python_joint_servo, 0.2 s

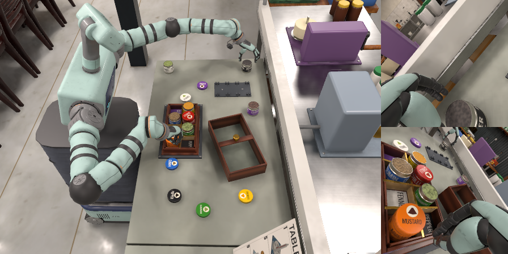R joints 60 97 -36 142 97 -63 51, 423 -209 900, 0 0 -100, 80 60 0, 0, tips 13 38 104, 20 45 106, 5 43 105. L joints 90 56 -62 47 98 -64 25, 762 344 869, 0 0 -100, -100 8 0, 65, tips 13 -1 105, 20 -78 106, 6 -78 105. Torso joints 136. Base. Camera 565 -943 1873, -6 64 -77, 100 4 -5
right.servo_j([1.053, 1.697, -0.635, 2.483, 1.698, -1.104, 0.894])
right.gripper.move(0.000)
right.move_thumb(0.013, 0.038, 0.104)
right.move_index(0.020, 0.045, 0.106)
right.move_middle(0.005, 0.043, 0.105)
left.servo_j([1.571, 0.969, -1.082, 0.825, 1.710, -1.123, 0.435])
left.gripper.move(0.065)
left.move_thumb(0.013, -0.001, 0.105)
left.move_index(0.020, -0.078, 0.106)
left.move_middle(0.006, -0.078, 0.105)
torso.move(0.136)
base.move(0.000, 0.000, 0.000)

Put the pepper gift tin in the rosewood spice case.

right.servo_j([0.996, 1.833, -0.605, 2.449, 1.801, -0.965, 0.696])
right.gripper.move(0.050)
right.move_thumb(0.012, 0.002, 0.105)
right.move_index(0.022, 0.075, 0.107)
right.move_middle(0.005, 0.074, 0.107)
left.servo_j([1.541, 0.969, -1.086, 0.850, 1.687, -1.091, 0.447])
left.gripper.move(0.057)
left.move_thumb(0.013, -0.005, 0.105)
left.move_index(0.020, -0.074, 0.106)
left.move_middle(0.006, -0.073, 0.105)
